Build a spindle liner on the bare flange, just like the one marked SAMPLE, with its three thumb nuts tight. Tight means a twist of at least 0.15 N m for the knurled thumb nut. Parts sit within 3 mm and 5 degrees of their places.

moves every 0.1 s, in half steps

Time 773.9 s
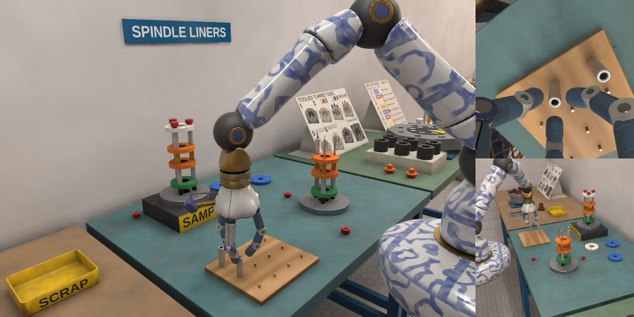C517 R496600409500600500529500596026t500479647i518511647m482510647e561490423

R501518502
R500508500
hold
hold
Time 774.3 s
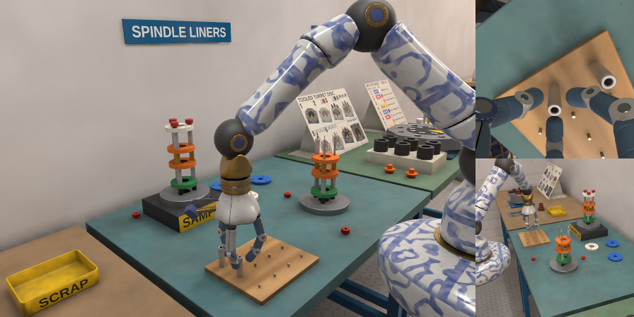C517 R496603409500600500529500596026t500479647i518511647m482510647e560492424

Rt500501500i499499500m502499500
R502500499t500505500i495497500m505497500
hold
Rt500505500i495497500m505497500
Rt500505500i495497500m505497500
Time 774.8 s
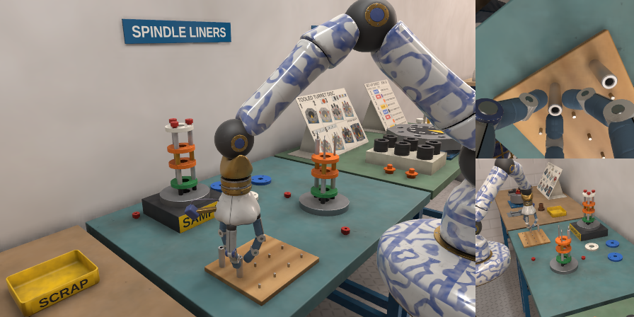C517 R496603409500600500529500596016t500484647i514508647m486508647e560492424

Rt500505500i495497500m505497500
Rt500505500i495497500m505497500
Rt500502499i497498498m504498498
Rt500504497i494496495m507496495
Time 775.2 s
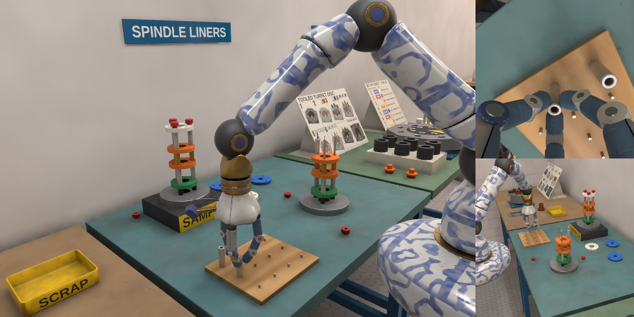C517 R496603409500600500529500596010t500487648i511507648m489506648e560492424

R500492500
R500482500m506497496
R502474503i495498498m505497497
R509470511
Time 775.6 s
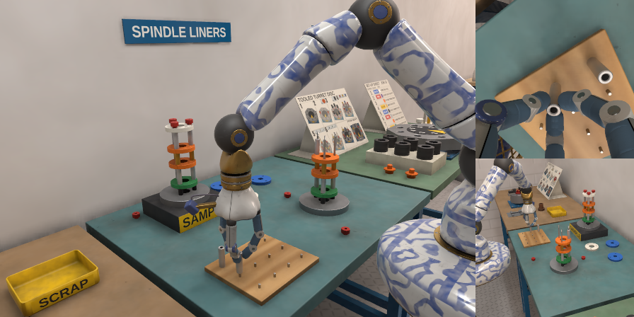C517 R496600409499600500529500596010t500487646i511506646m490506646e562490424

R521462527
R534454547
R546446563
R554442573
